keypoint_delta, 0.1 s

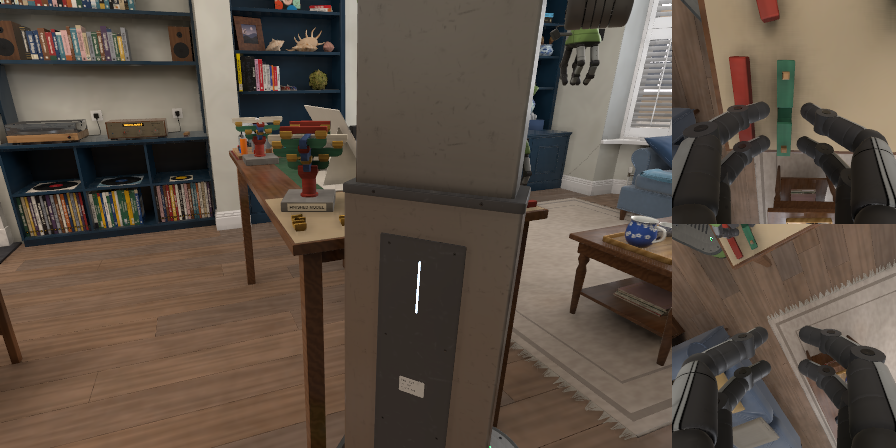R 699 -9 1232, 0 100 0, 5 0 100, 28, tips 18 -22 147, 18 22 146, -18 22 146, -18 -22 146. L 503 281 1143, 0 100 -1, -33 0 94, 28, tips 18 22 147, 18 -21 146, -18 -21 146, -18 21 146. Base. Camera 1158, 0 33 94, 100 1 0

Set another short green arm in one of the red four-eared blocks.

R500500500501500495501500504t500499500i500500501m500501500r500500500 L500504501499500504502500495t500499500i500499501m500499500r500500500 B500500500
